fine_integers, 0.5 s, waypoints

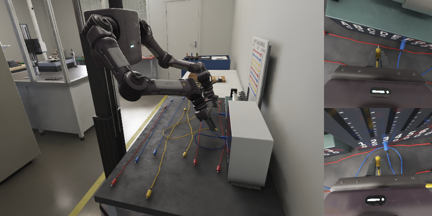R 567 -84 69, 49 -6 -87, -11 -99 1, 13. L 568 236 67, 40 6 -91, 15 -99 0, 13. Base. Camera 574 -964 551, -28 88 -39, 96 28 -5
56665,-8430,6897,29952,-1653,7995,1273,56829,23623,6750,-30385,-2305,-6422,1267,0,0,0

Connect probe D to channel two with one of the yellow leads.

58550,-8307,4958,30323,-63,8100,0,58590,23599,4786,-30712,-138,-6555,0,5,-3,0
